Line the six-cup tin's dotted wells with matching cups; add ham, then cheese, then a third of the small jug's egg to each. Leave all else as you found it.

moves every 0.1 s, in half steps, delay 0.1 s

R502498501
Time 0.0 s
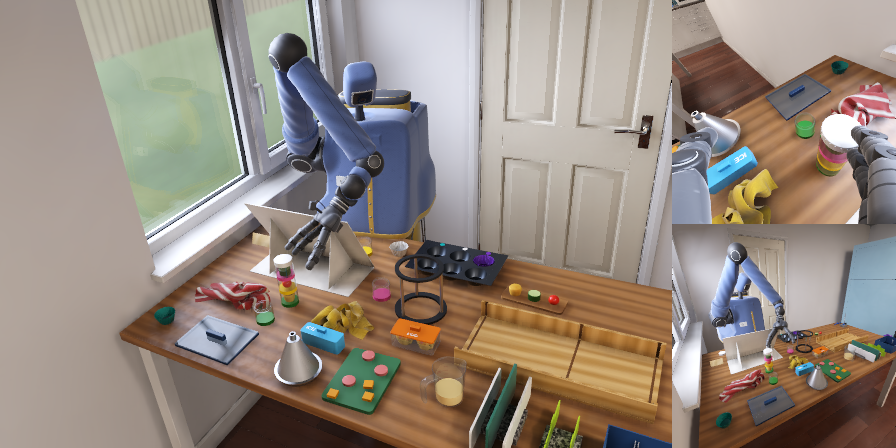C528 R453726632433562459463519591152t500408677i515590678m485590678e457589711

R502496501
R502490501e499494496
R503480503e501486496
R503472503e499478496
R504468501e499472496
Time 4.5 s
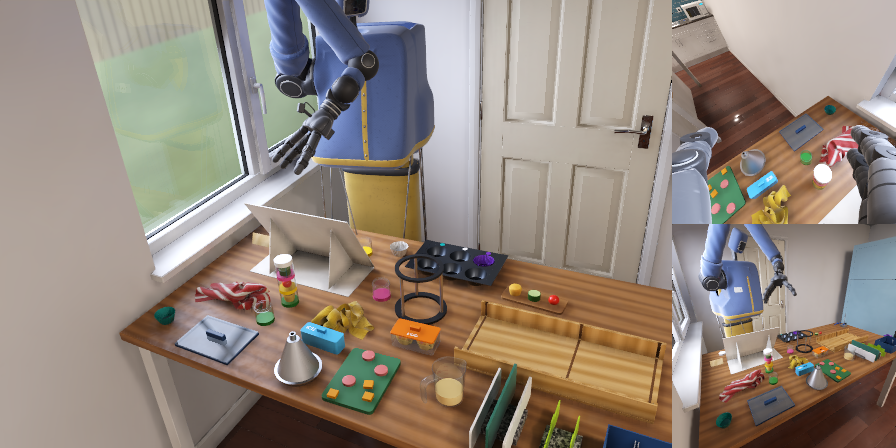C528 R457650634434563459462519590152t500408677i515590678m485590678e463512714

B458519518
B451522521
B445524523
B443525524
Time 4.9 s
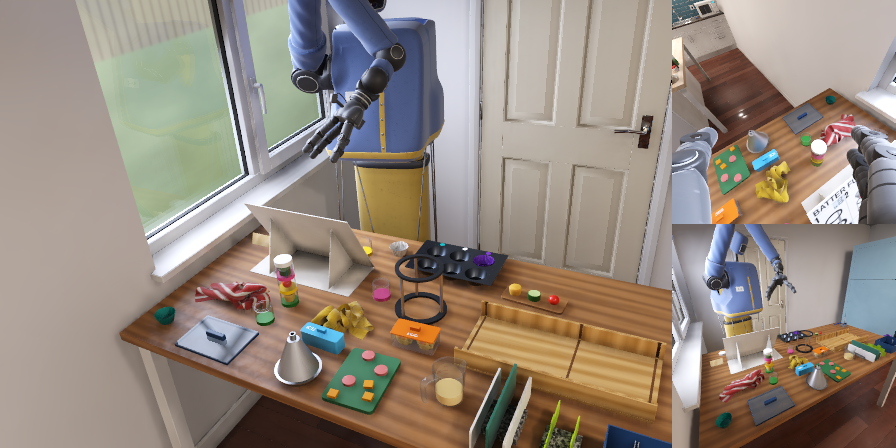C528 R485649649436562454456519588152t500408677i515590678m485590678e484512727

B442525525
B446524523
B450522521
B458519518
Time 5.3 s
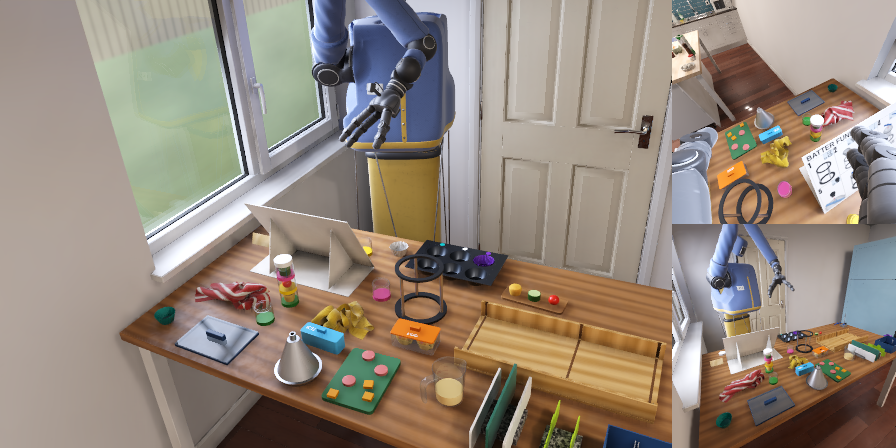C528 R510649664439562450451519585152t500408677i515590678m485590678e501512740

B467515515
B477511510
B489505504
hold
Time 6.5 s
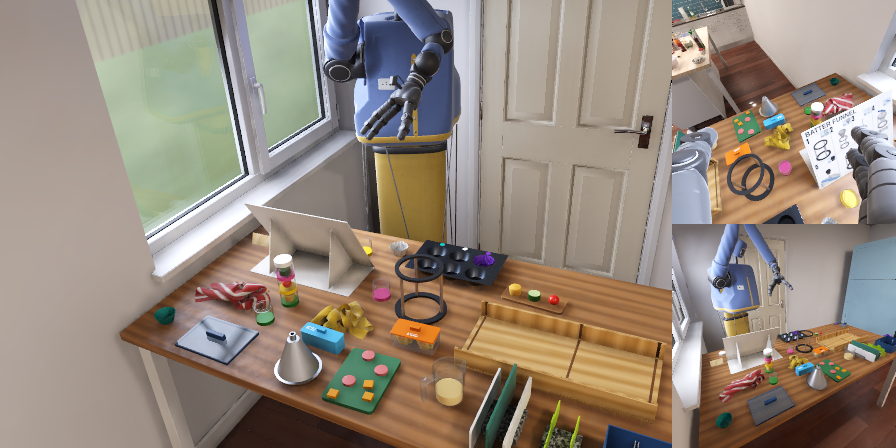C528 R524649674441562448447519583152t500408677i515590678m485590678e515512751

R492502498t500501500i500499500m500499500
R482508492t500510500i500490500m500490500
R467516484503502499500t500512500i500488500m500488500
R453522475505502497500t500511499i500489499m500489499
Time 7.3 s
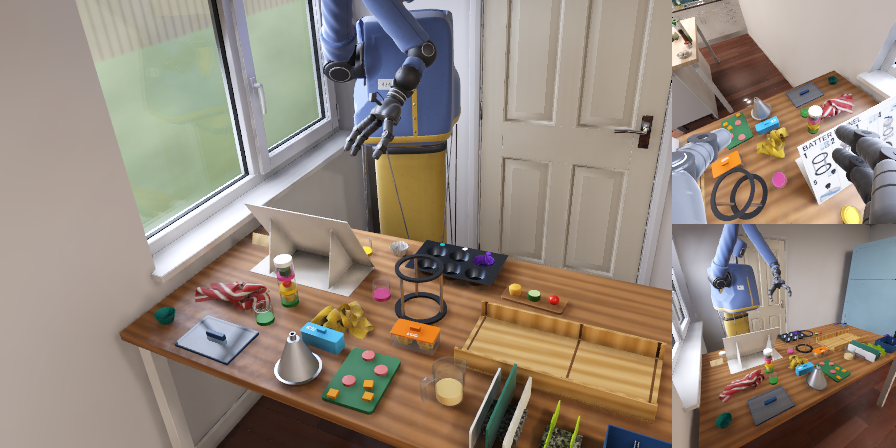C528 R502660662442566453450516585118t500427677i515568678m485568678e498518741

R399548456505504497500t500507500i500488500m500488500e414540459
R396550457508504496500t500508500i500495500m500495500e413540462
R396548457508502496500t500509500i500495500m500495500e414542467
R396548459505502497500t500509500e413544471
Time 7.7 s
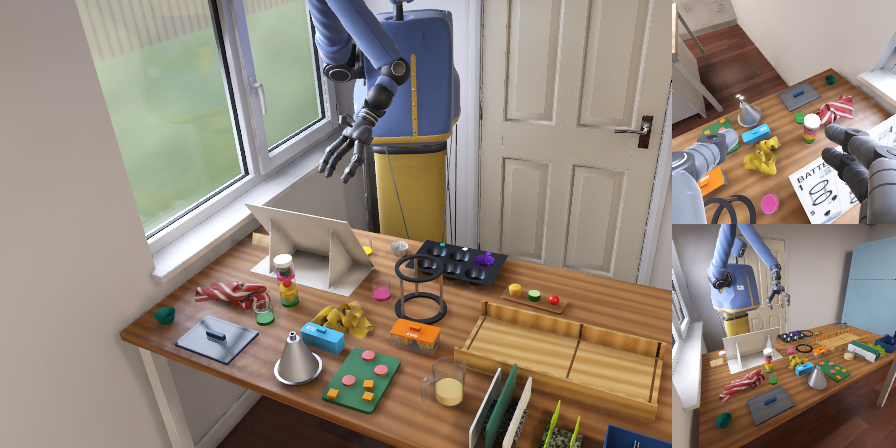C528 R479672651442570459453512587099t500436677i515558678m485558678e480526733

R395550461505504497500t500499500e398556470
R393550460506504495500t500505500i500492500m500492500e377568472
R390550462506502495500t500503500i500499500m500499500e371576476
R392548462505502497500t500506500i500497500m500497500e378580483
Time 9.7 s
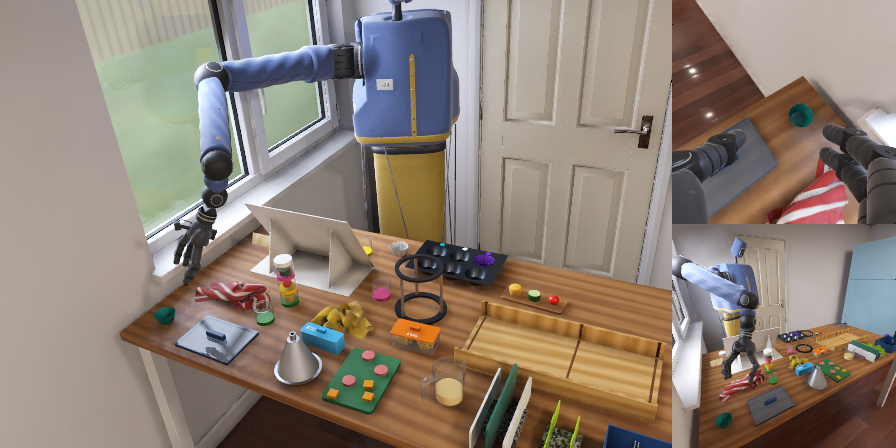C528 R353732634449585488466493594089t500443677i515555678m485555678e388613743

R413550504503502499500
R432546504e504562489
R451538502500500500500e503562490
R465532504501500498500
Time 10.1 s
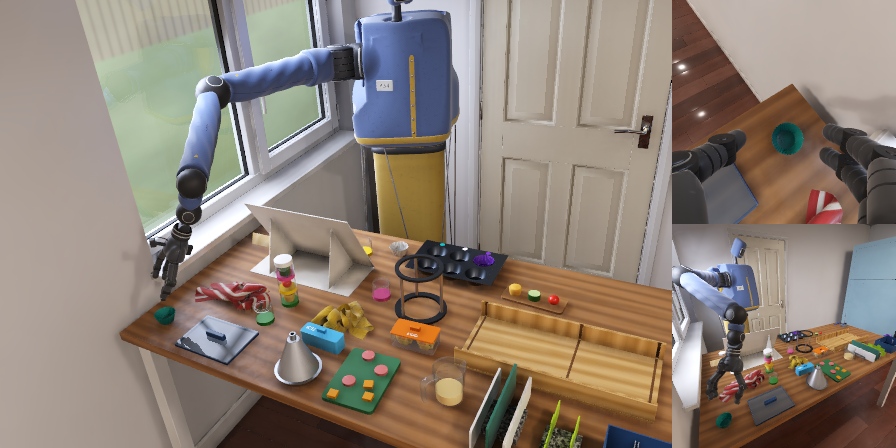C528 R337743635450586491467491594089t500443677i515555678m485555678e387621742

R485522502500500500500
R497520501
R503506499
hold
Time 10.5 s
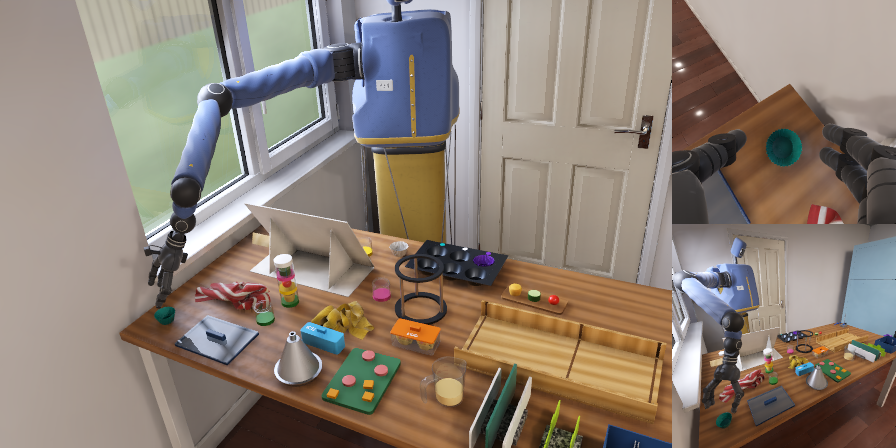C528 R333749635451587491468491594089t500443677i515555678m485555678e388627741

hold
hold
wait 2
R506494502
R507492504
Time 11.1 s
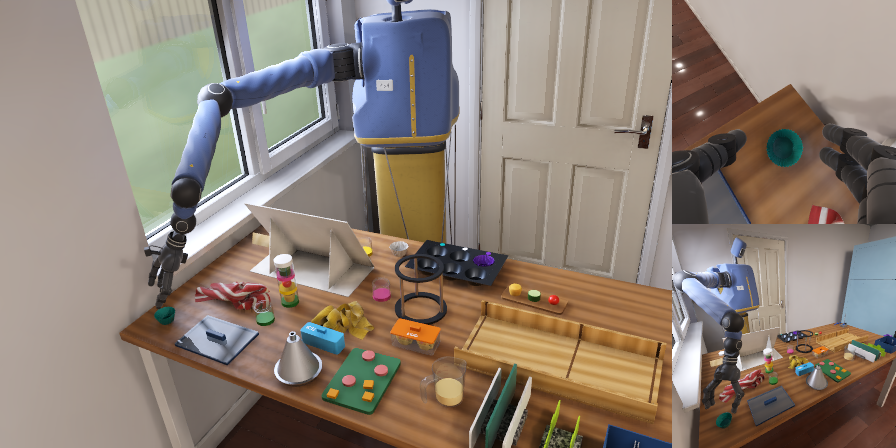C528 R333749635451587491467491594089t500443677i515555678m485555678e388627741

R505492504
hold
hold
hold
R501506504t500501500i500499500m500499500
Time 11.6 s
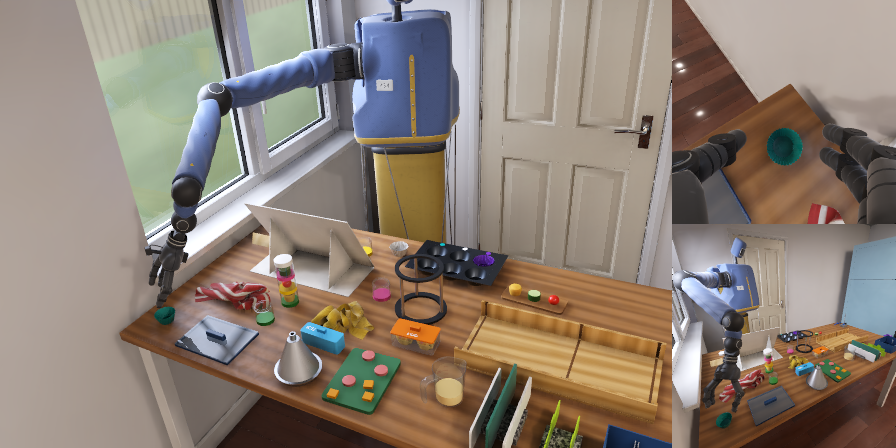C528 R334748635451587491467491594089t500443677i515555678m485555678e388627741

R500518506t500507500i500495500m500495500
R500534508t500502500i500498500m500498500
R496548511t500508500i500493500m500493500
R496558511t500499500i500501500m500501500
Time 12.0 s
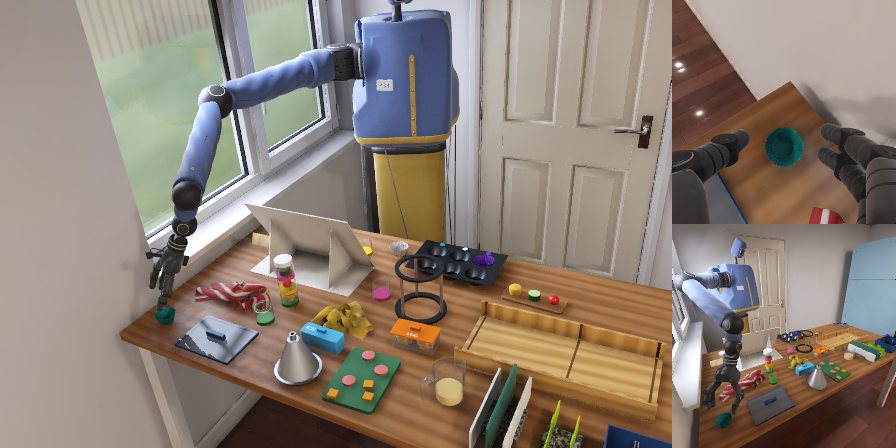C528 R333753636451587491468491594083t500447677i515552678m485552678e388629741

R497556510i500501500m500501500
R500548506
R501536504
R503522503
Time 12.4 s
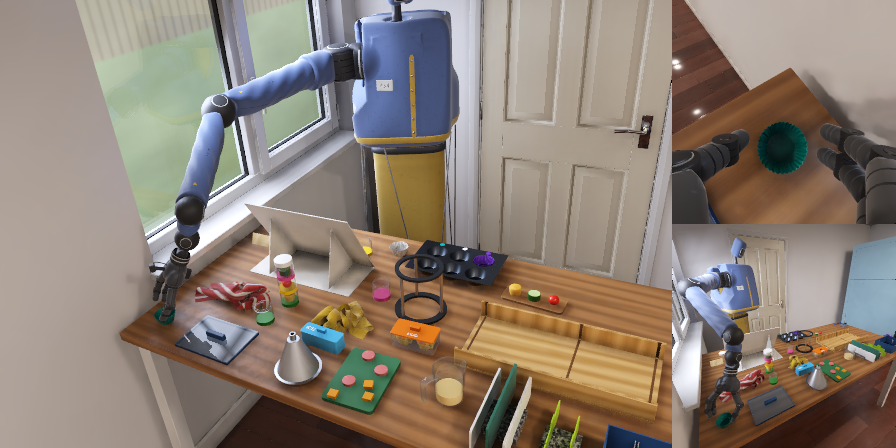C528 R332767638451587491468491594083t500447677i515552678m485552678e390638739

R504512501
hold
R503498503
hold
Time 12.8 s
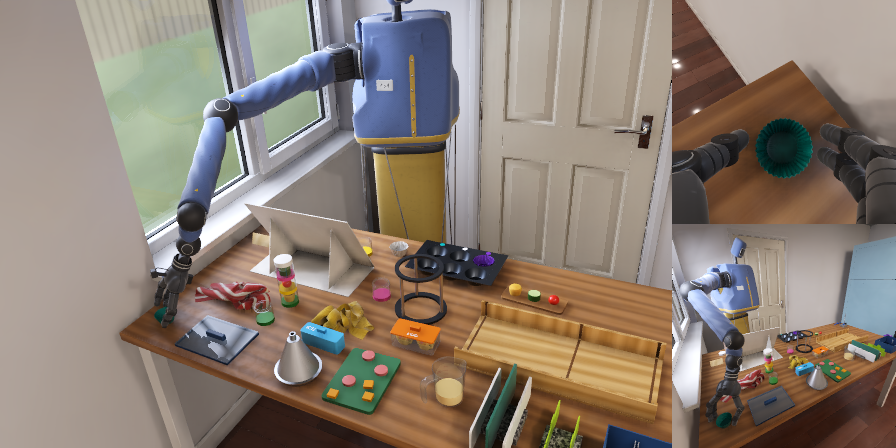C528 R332770637451587491467491594083t500447677i515552678m485552678e391640739

hold
Rt500504500i500496500m500496500
Rt500512500i500488500m500488500
Ri500488500m500488500
Rt500511500i500488500m500488500
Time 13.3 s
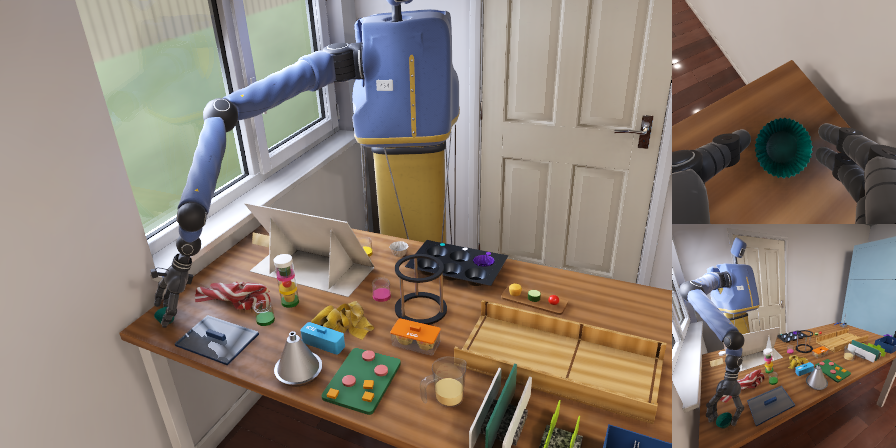C528 R332770638451587491467491594069t500454677i515546678m485546678e390640739

Rt500502500i500498500m500498500
hold
R504494501
R506484500t500503499i500499499m500496499
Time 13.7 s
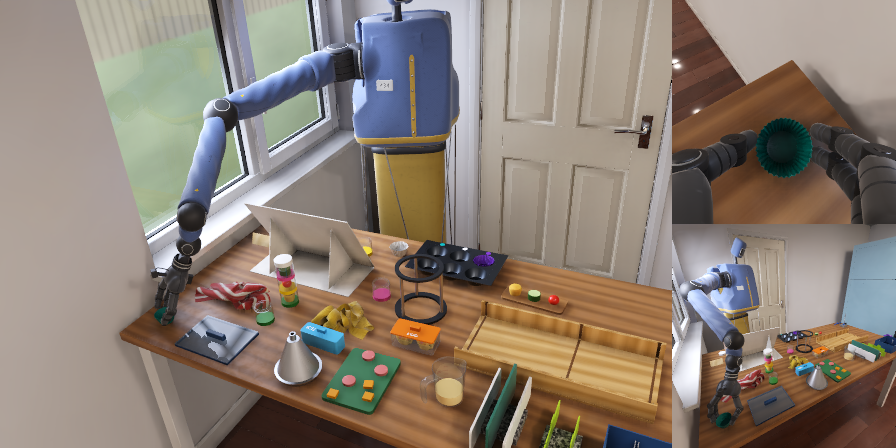C528 R332770638451587491467491594062t500457677i515541678m485542678e391640739

R512474495i500498500
R523464486500498500500m500497500
R539460477500496500500
R554452467500494500500
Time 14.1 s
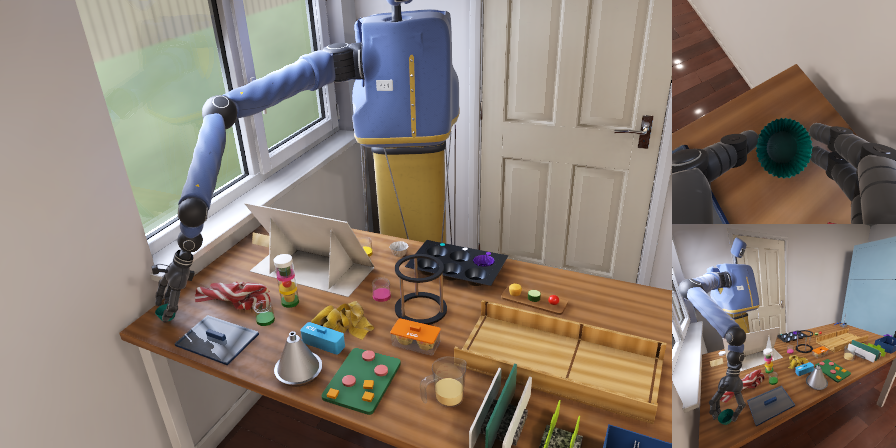C528 R335765635451587490466491594060t500458676i515539678m485542678e390637739

R568448456500490500500
R584446445500488500500
R596446440502488501500
R608448437502484501500e547476452
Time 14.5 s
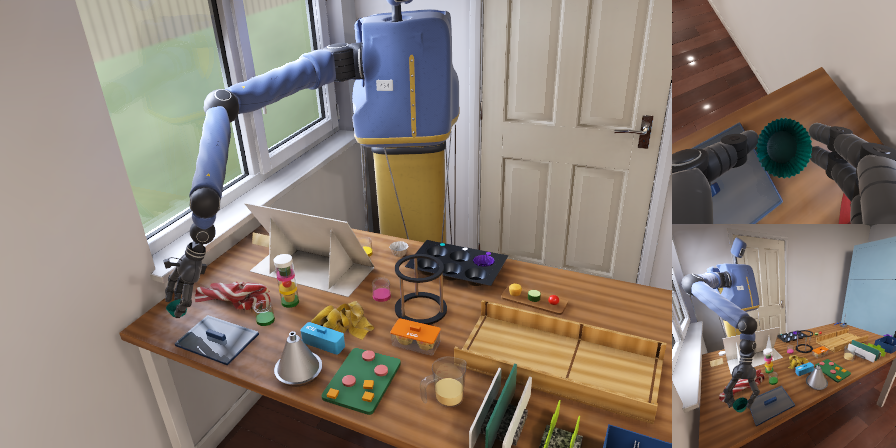C528 R351754624452587486459492591059t500458676i515539678m485542678e394631735

R613450441500482500500
R618448451500478500500
R621450460500476500500
R623446469500474500500
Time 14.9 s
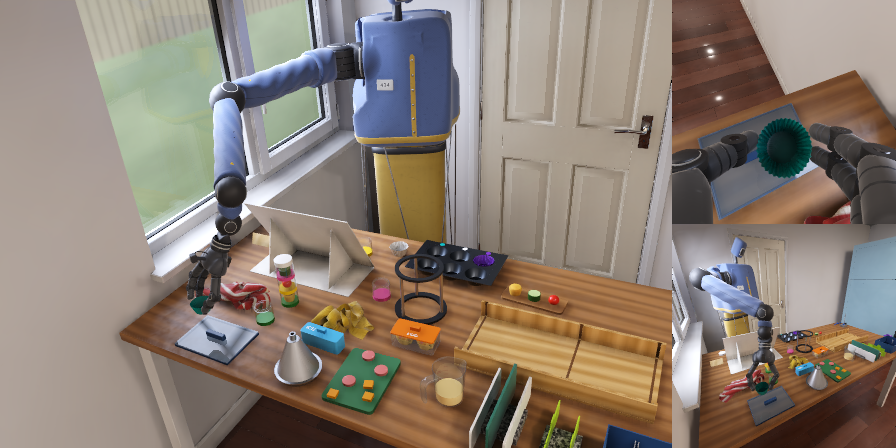C528 R376744611454586480446491584059t500459676i515539678m485542678e401624727

R626446479500470500500
R628442486500468500500
R629442490501466498500e513460493
R628442492501466498500
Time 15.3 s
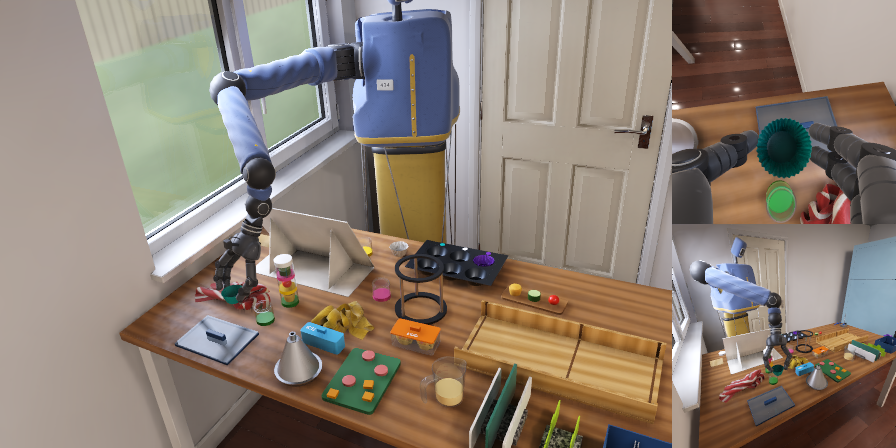C528 R404732606460586469428491569059t500459676i515539678m485541678e404615726

R628444494501466498500
R630444493500464500500
R628446494500466500500
R627450502501466498500
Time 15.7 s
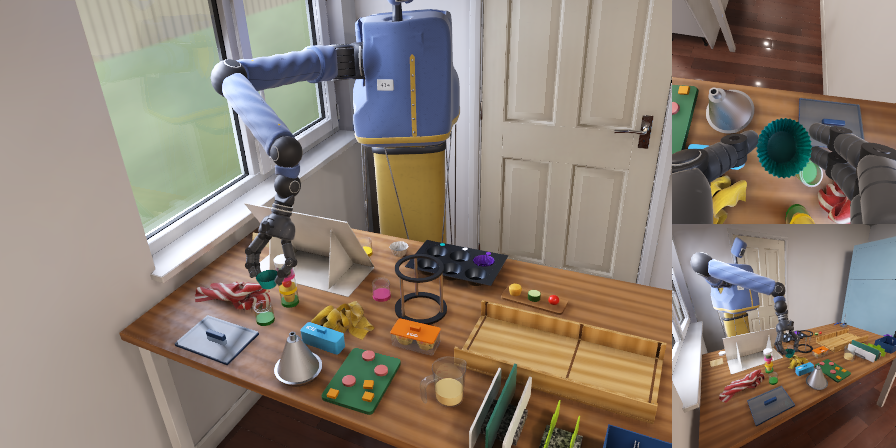C528 R432720603469586460412491547059t500459676i515539678m485541678e407606724

R627454515501468498500e518474491
R626462527501468498500e517472493
R625468535500468500500
R623478549502470501500
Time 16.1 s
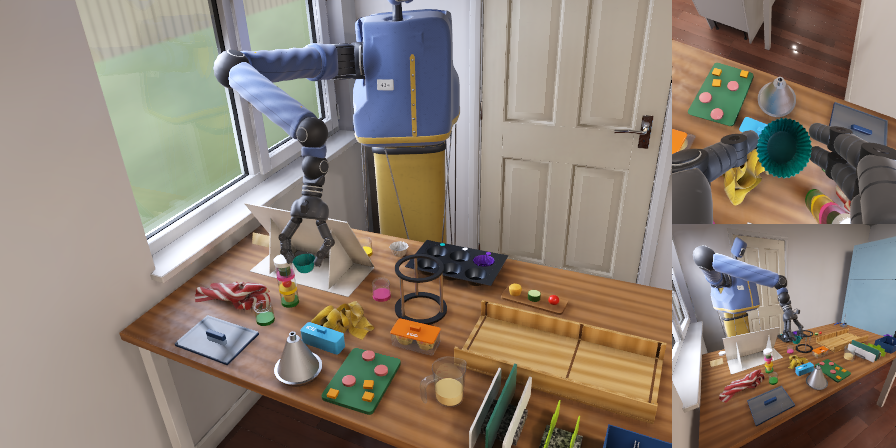C528 R464711608481586453403491522059t500459676i515539678m485541678e412597722

R622482559503472499500
R622488565501472498500
R622492572501472498500
R622492574501472498500e518490489
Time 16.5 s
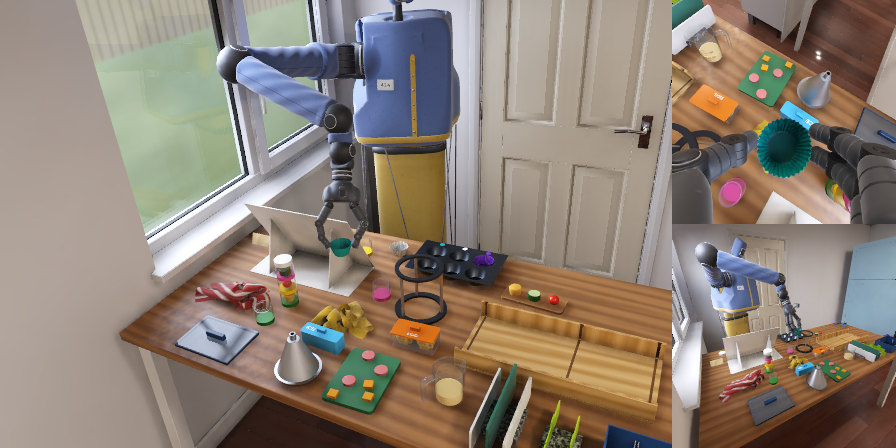C528 R491708621492586450400491500059t500459676i515539678m485541678e415594721

R622490574501472498500
R622492572502472501500
R622494572502472501500
R615498574503474499500
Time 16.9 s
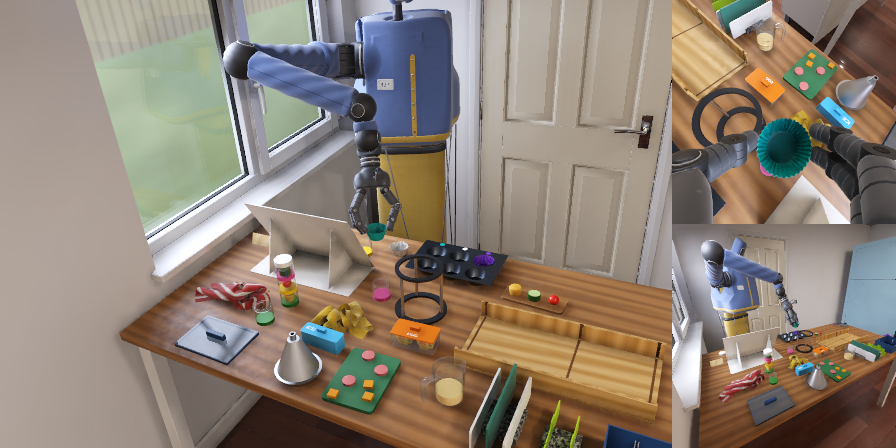C528 R514707635501586449402490482059t500459676i515539678m485541678e421591718

R612504577501476498500e539500477
R603516580501478498500e544504474
R597528585502480501500
R588540588502484501500
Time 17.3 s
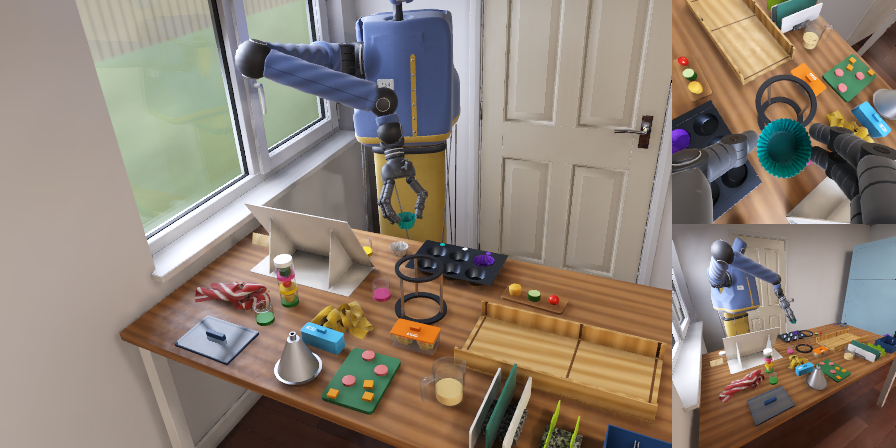C528 R540710654511586451408491463059t500459676i515539678m485541678e434591710

R580552592501488498500
R573564596501490498500
R564570598500492500500e564546463
R559572592500492500500e570548465
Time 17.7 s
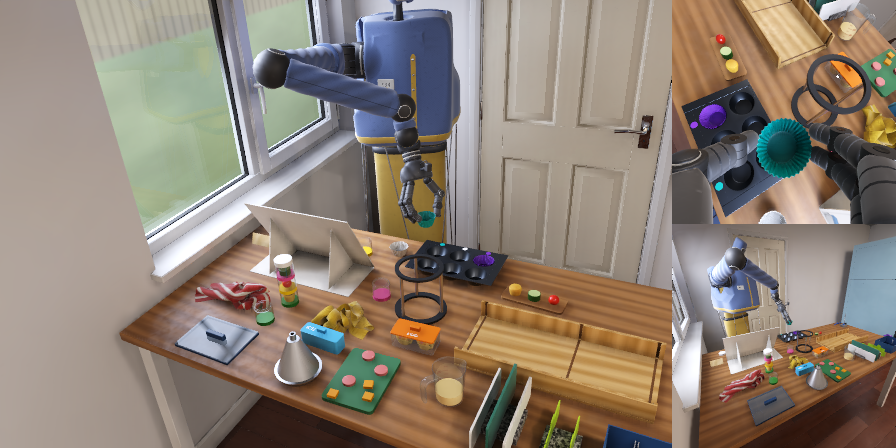C528 R555722672515586452410491456059t500459676i515539678m485541678e445597703

R553574584
R545572571502496501500
R536568558502496501500
R525560541500496500500
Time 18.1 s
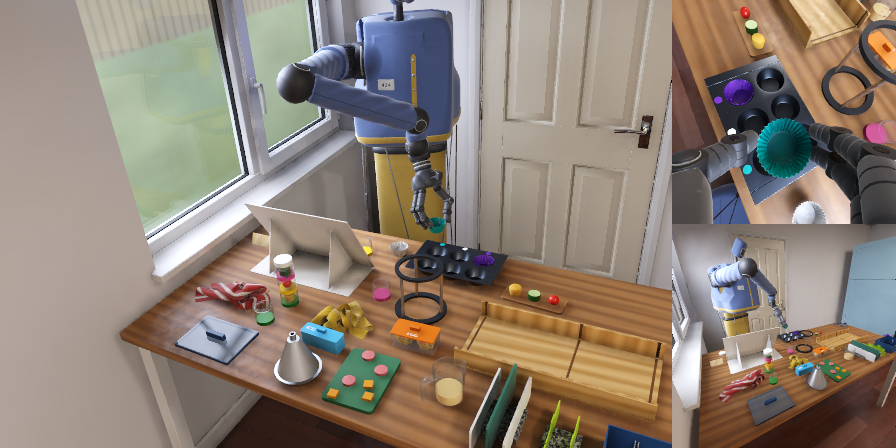C528 R566738689517587453412491453059t500459676i515539678m485541678e461608696

R516554528
R510542516
R506532506
R503522503
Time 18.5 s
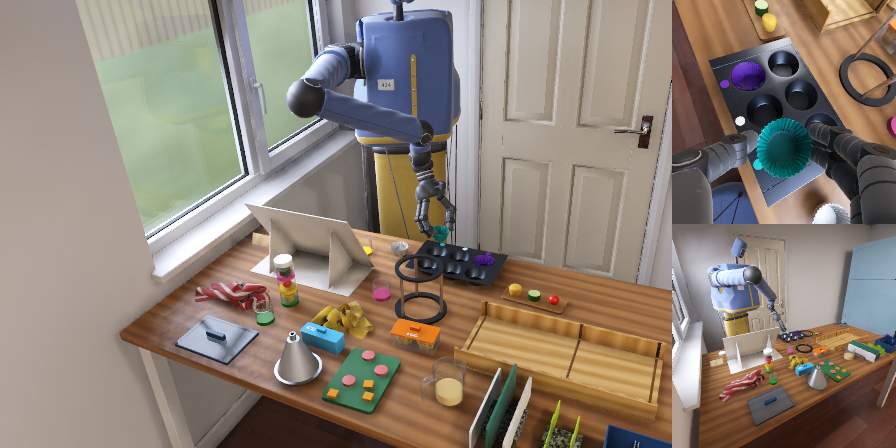C528 R568750694517587453413491452059t500459676i515539678m485541678e468620693

R501514503
hold
R502500501
hold
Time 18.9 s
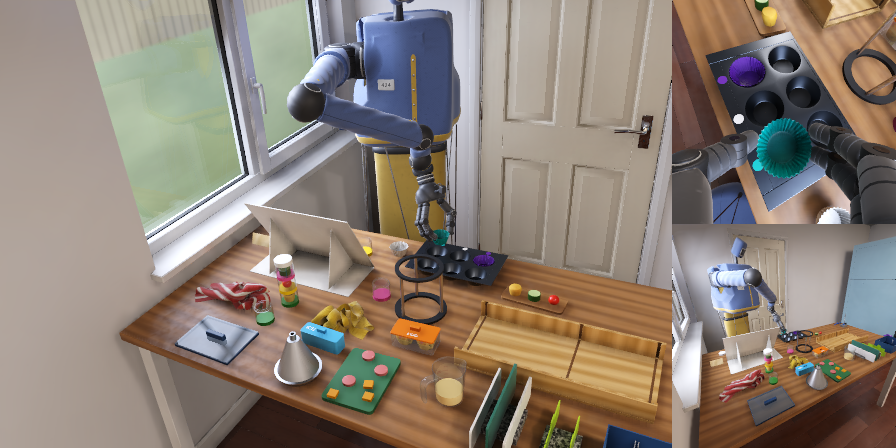C528 R568753694517587453413491452059t500459676i515539678m485541678e468623693

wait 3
R503498503
R501500503
R501500503
hold
hold
R499506502
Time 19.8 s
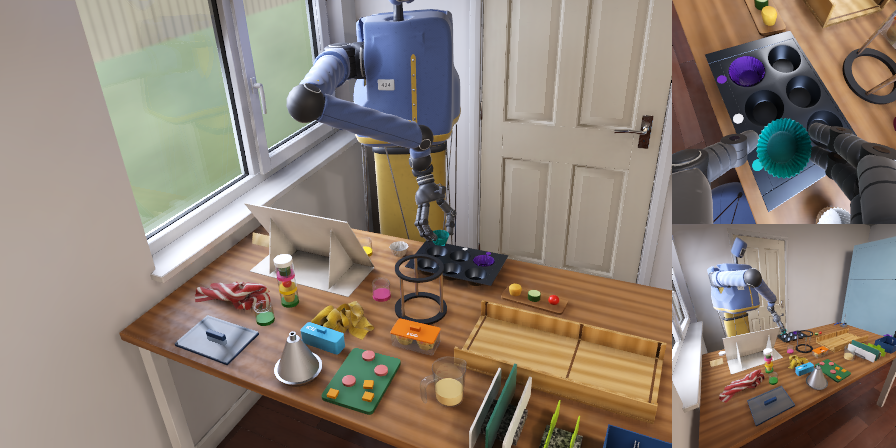C528 R568753694517587453413491452059t500459676i515539678m485541678e467624693

R496516501
R492530498
R490538497e477532505
R494538500e484532505
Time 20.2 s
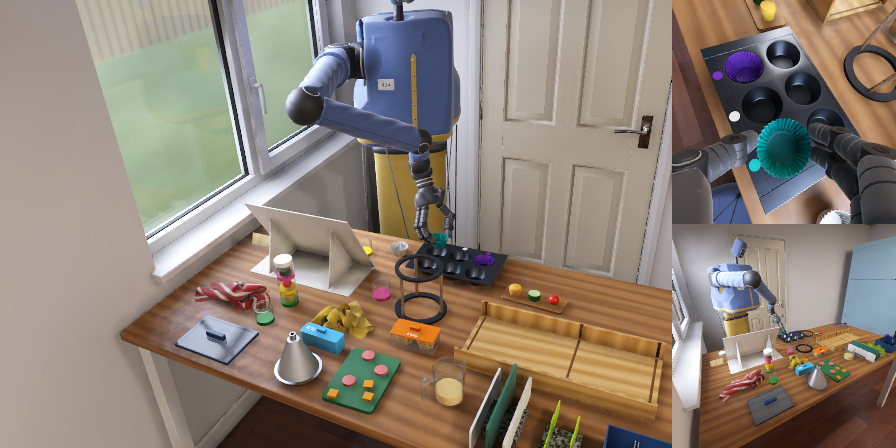C528 R567758694517587453413491452059t500459676i515539678m485541678e465629694

R499530502e486530504
R501522503e489522503
R501512503
R502504501
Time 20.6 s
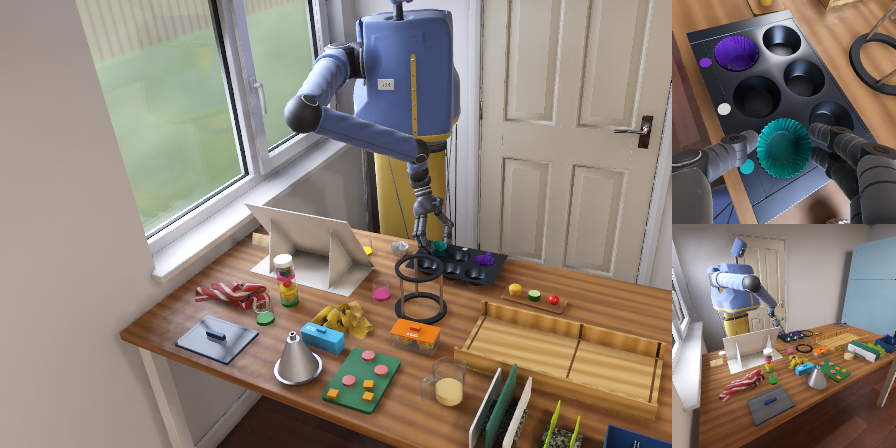C528 R566764693517587453413491452059t500459676i515539678m485541678e464633694

R502500501
hold
hold
R503496503
Rt500501500m500499500
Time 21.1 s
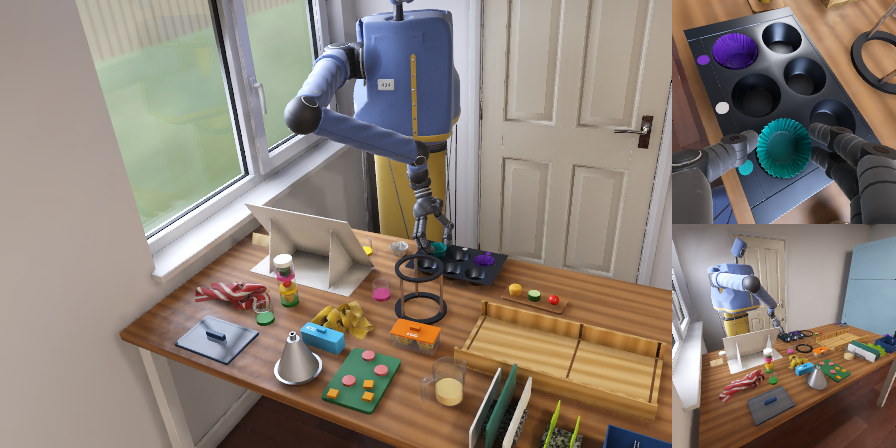C528 R566765693517587453413491452059t500459676i515539678m485541678e464634694

R502494501t500499500i500501500m500501500
R502494501t500498500i500503500m500502500
R501494503t500496500i500504500m500504500
R501494503t500495500i500505500m500505500
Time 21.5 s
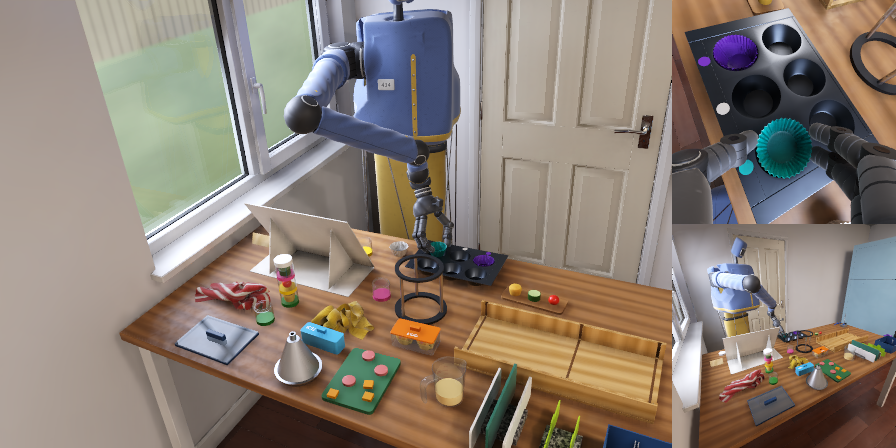C528 R566764693517587453413491452062t500457676i515540678m485543678e464633694

R501486503t500488500i500513500m500511500
R499476504500502500500t500488500i500513500m500511500
R486466510500508500500
R472460516500516500500
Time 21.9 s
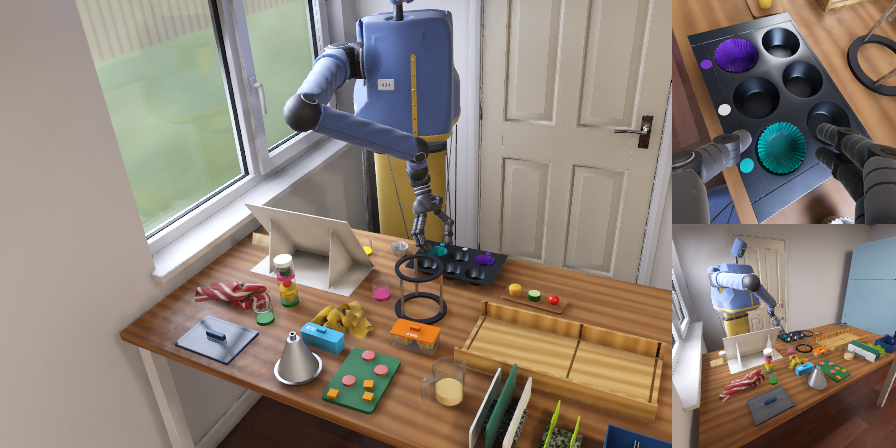C528 R565761694517587453412491453085t500445676i515553678m485553679e464629694

R455452524500524500500
R442448532499530502500
R427452538499538502500e533438496
R420462542499542502500e544438495
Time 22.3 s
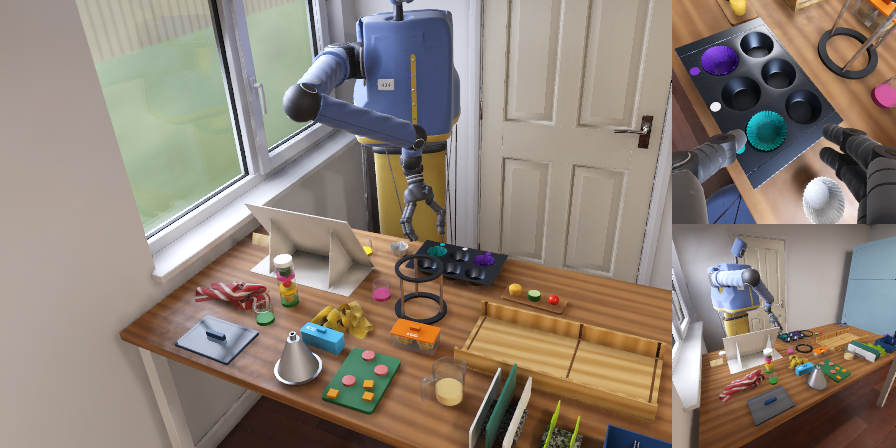C528 R555752698510586451406492467089t500443676i515555678m485556678e465622694

R423476539499540502500e562426496
R433490533501536504500e578416497
R448498526501528504500e575428501
R465504518501520504500e546464500
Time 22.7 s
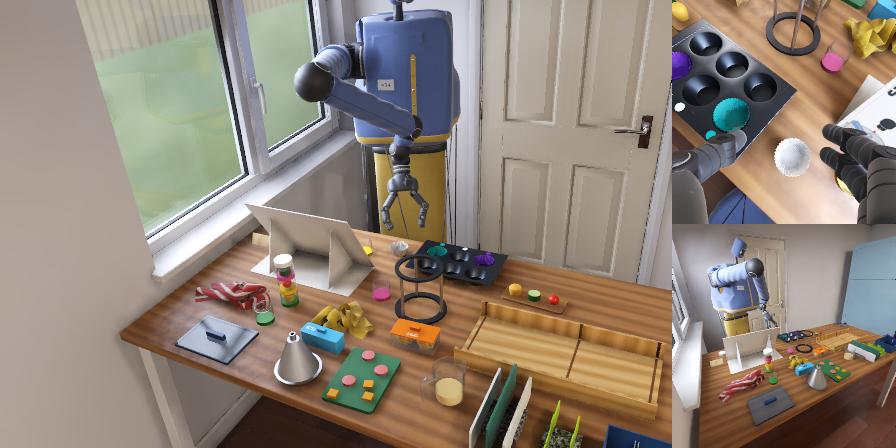C528 R537747707495586450400492497089t500443676i515555678m485556678e482602693

R481510513501512503500e515498498
R492512506e501512498
R497508501
R501502503
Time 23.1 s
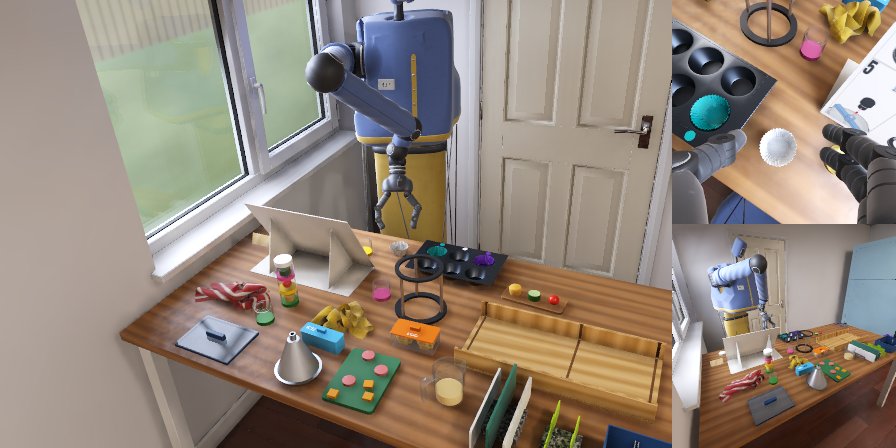C528 R533749709491587451400492504089t500443676i515555678m485556678e485602693

hold
hold
R504512501t500503500i500498500m500497500
R504530499t500505500i500497500
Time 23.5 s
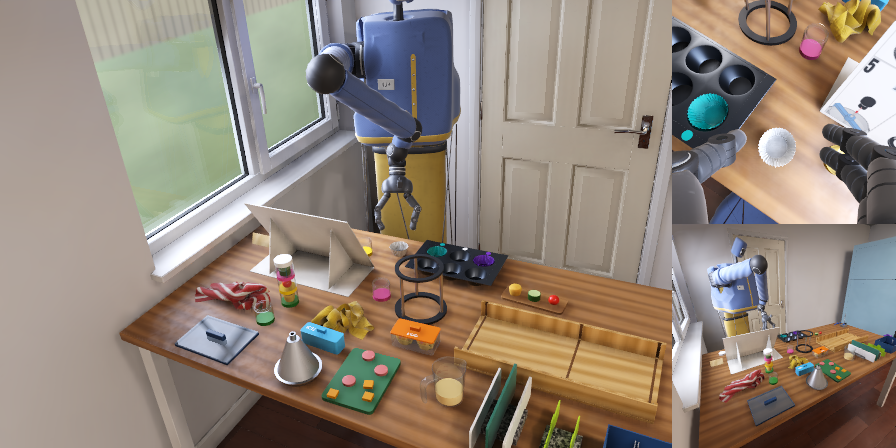C528 R533749709490587451400491504089t500443676i515555678m485556678e485604692

R504552499t500502500i500498500
R506566500t500505500i500496500m500497500
R504566499t500499500i500499500m500499500
R504556499t500499500e495554496
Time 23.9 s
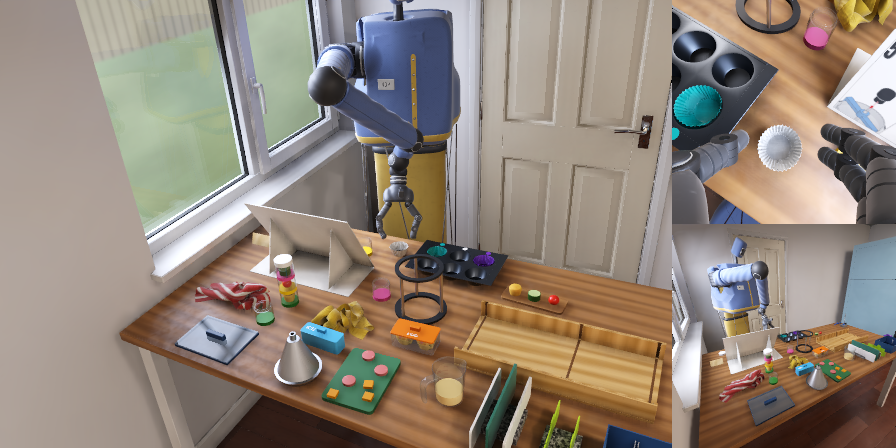C528 R533762708490587451400491504081t500448676i515552678m485552678e486617691

R503540503i500501500
R503522505
R501508503
hold
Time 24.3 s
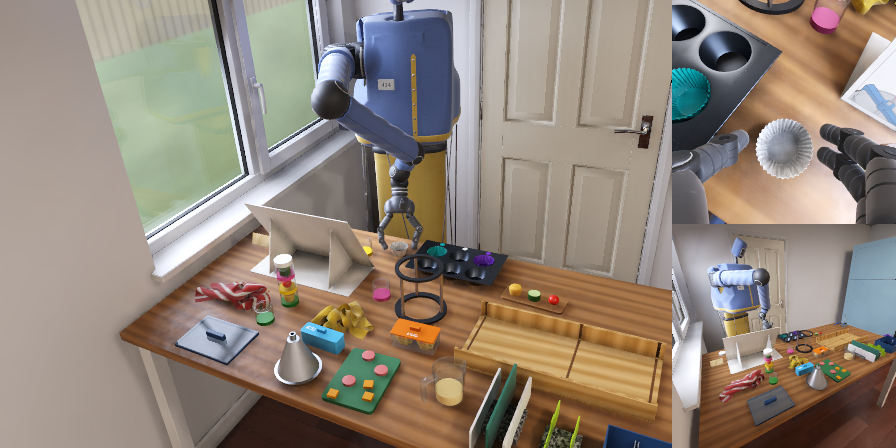C528 R533770708490587451400491504083t500446676i515552678m485552678e486623691

hold
Rt500504500i500496500m500496500
Rt500512500i500488500m500488500
Rt500512500i500488500
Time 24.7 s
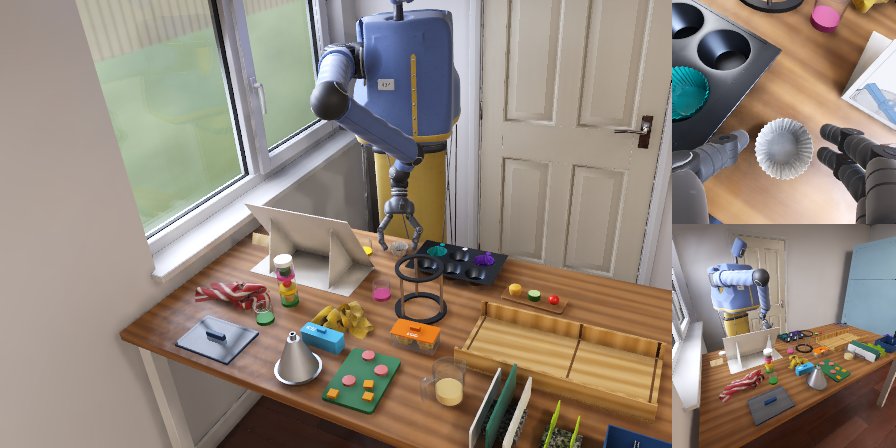C528 R533770708490587451400491504079t500448676i515550678m485550678e486623691

Rt500511500i500488500m500488500
Rt500502500i500498500m500498500
Rt500501500m500499500
Ri500502500m500499499
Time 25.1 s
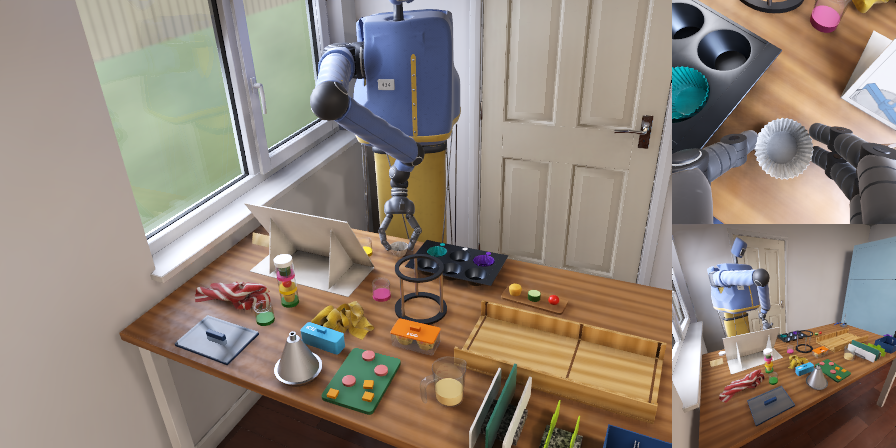C528 R533770708490587451400491504060t500458677i515540678m485542679e486623691

R504488501t500503500i500498500m500497499
R504476501i500498500
R511468497500496500500
R524462491500492500500
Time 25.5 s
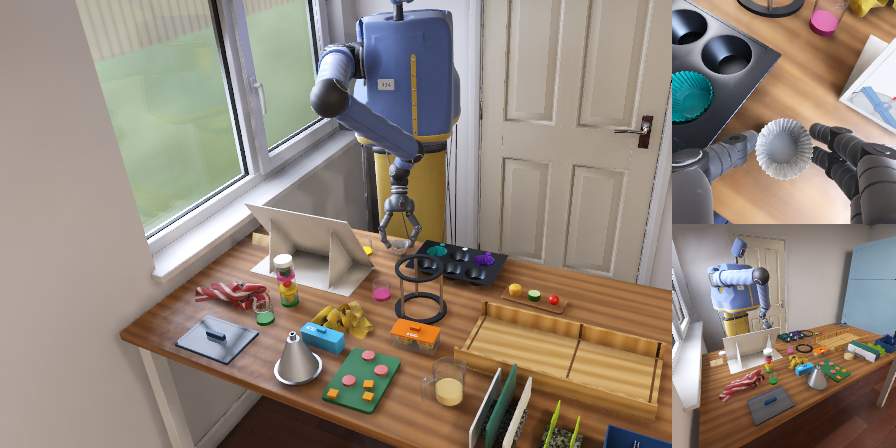C528 R534766708491587451400491503059t500459677i515539678m485541678e486619691

R541458483500488500500
R554456475499484502500
R571458468500478500500e494460505
R583462461500472500500
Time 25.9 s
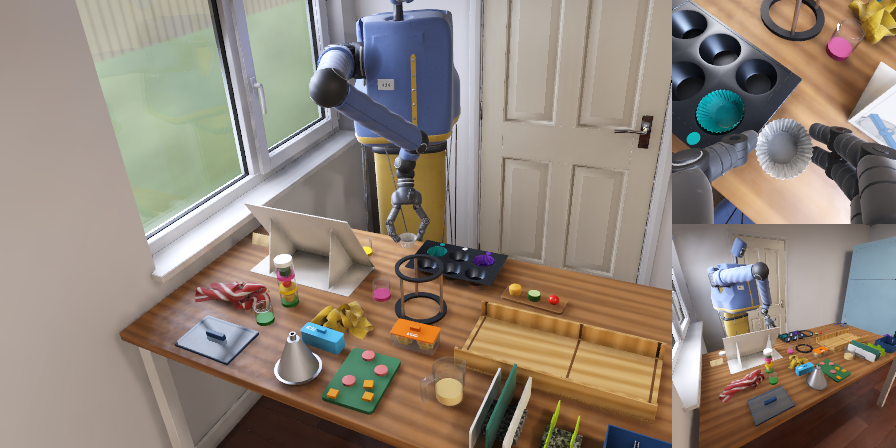C528 R543758703495587450401491493058t500459677i515539678m485541678e486613691

R594468454500468500500
R602476450501464498500
R602482448501464498500e479500502
R595488452499468497500e489500501
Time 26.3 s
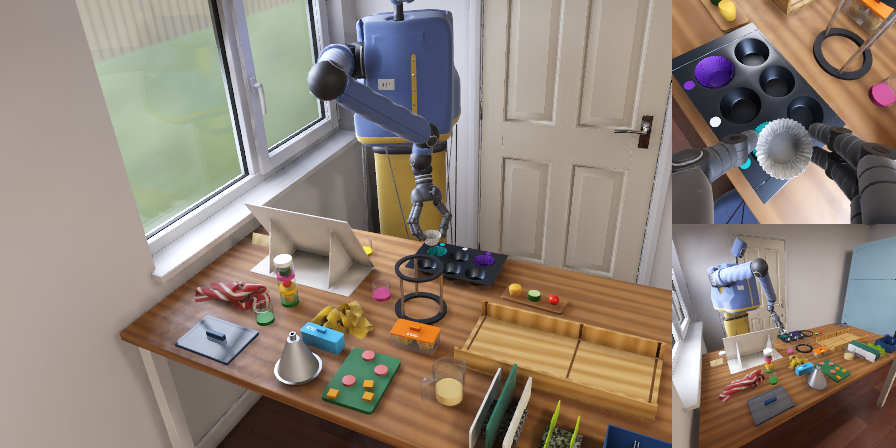C528 R567752691509587451406490466058t500459677i515539678m485541678e486607692

R582494461499472497500
R568498469499478497500
R549502478501484498500
R534506485501488498500
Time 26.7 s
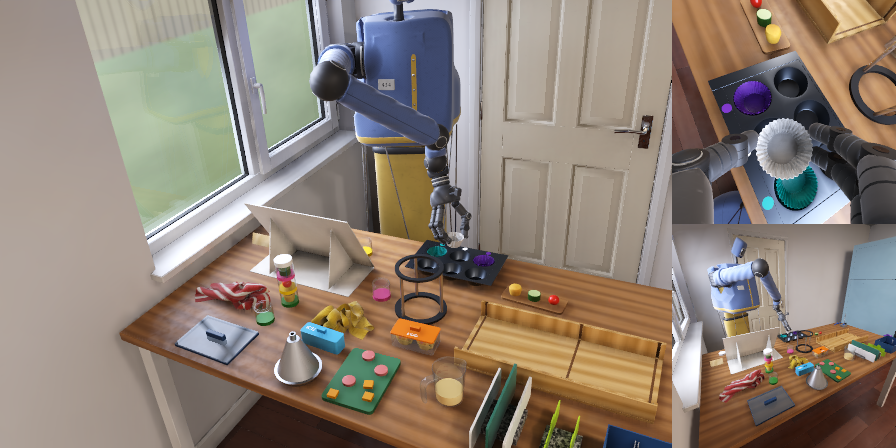C528 R582752684517587453413491451058t500459677i515539678m485541678e487609692

R519508493499492497500
R508508500
R504504501
hold
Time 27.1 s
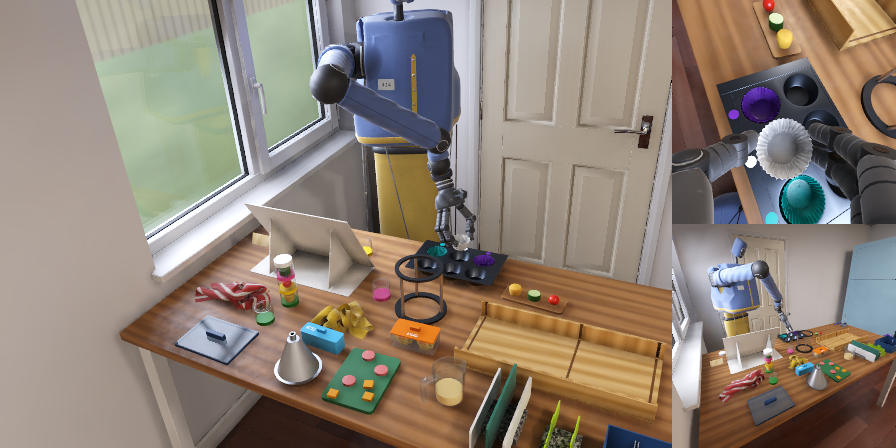C528 R584754682519586454415491448058t500459677i515539678m485541678e487611691

hold
hold
R501508503
R502518501
R502526501
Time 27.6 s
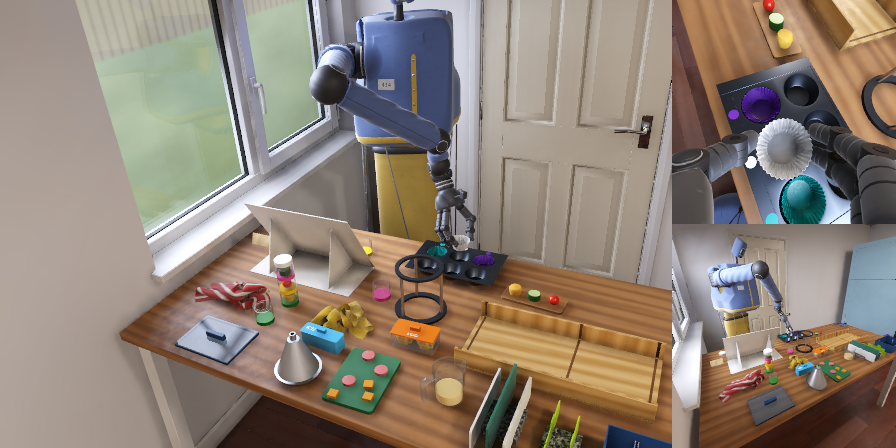C528 R584755683519586454415491448058t500459677i515539678m485541678e487611691

R502532501
R503534503
R503528503
R501518503
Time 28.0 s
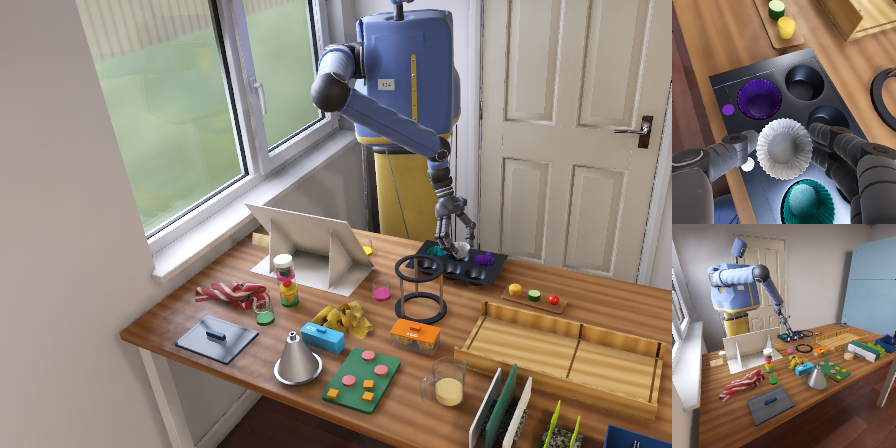C528 R584762682519586454415491448058t500459677i515539678m485541678e487619691

R501512503
hold
hold
hold
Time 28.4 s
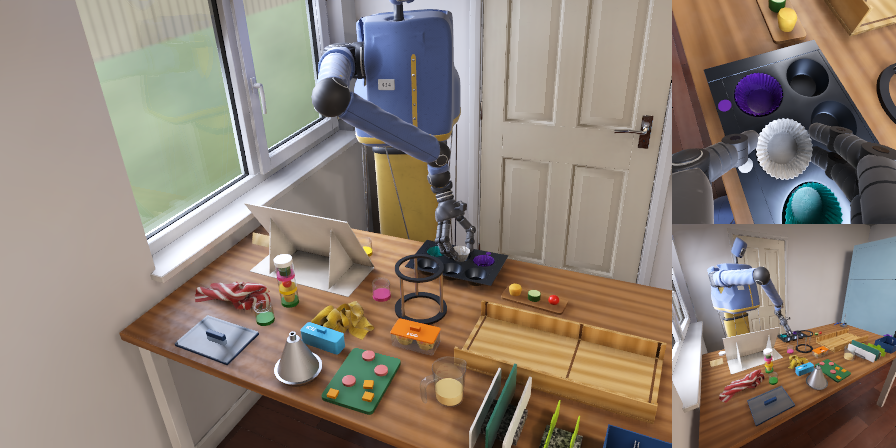C528 R584765682519586453415491448058t500459677i515539678m485541678e487620691

Rm500499500
R502496501t500499500m500500501
R502494501t500498500i500502500m500502500
R503494503t500497500i500503500m500503500
R503494503t500496500i500505500m500504499
